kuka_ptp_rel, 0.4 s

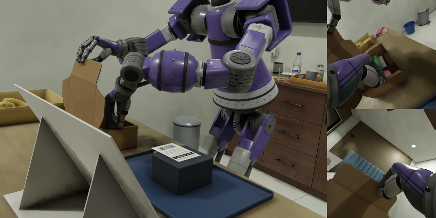R joints 68 38 -62 123 -24 -72 74, 581 -89 276, 79 1 -62, 62 1 79, 0, tips 15 37 124, 22 52 126, 4 51 125, -13 53 122. L joints 81 30 -64 78 91 -68 -54, 524 56 90, 1 0 -100, -1 100 0, 0, tips 14 -43 124, 22 -50 125, 4 -47 123, -12 -51 122. Torso joints 459. Base. Camera 1024 987 417, -57 -79 -25, -82 57 4

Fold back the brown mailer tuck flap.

R: PTP_REL {A1 -8.78, A2 0.23, A3 -4.88, A4 -5.82, A5 -31.90, A6 4.01, A7 17.95}
R: GRIP(0.1)
R: SET_thumb({thumb_x -0.1, thumb_y -1.0, thumb_z 0.0})
R: SET_index({index_x -0.5, index_y -1.2, index_z -0.3})
R: SET_ring({ring_x -0.7, ring_y -0.2, ring_z -1.2})
L: PTP_REL {A1 0.03, A2 -0.20, A3 0.01, A4 -0.44, A5 0.26, A6 -0.23, A7 -0.13}
L: SET_thumb({thumb_x 0.0, thumb_y -2.2, thumb_z -1.6})
L: SET_index({index_x -0.3, index_y 1.1, index_z -1.0})
L: SET_middle({middle_x 0.8, middle_y 1.0, middle_z -1.1})
L: SET_ring({ring_x 0.0, ring_y 1.0, ring_z 0.0})
